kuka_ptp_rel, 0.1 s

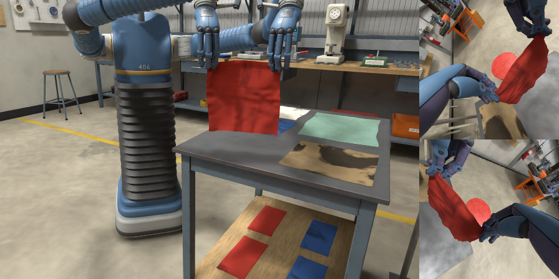R joints 113 2 -87 59 -108 89 -112, 912 150 1060, -11 3 -99, 97 -21 -11, 0, tips 14 35 143, 24 46 144, 6 46 143, -11 42 137. L joints 109 33 -82 53 97 -77 -17, 991 321 1060, -9 7 -99, -79 61 12, 0, tips 15 -34 144, 24 -47 143, 6 -46 143, -11 -42 138. Torso joints 236. Camera 1753 -79 1141, -91 25 -34, 26 97 2

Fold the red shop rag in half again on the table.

R: PTP_REL {A1 -0.35, A2 1.06, A3 -1.13, A4 3.21, A5 -2.20, A6 -1.09, A7 2.54}
L: PTP_REL {A1 -1.28, A2 1.86, A3 0.37, A4 3.07, A5 0.01, A6 3.10, A7 0.82}
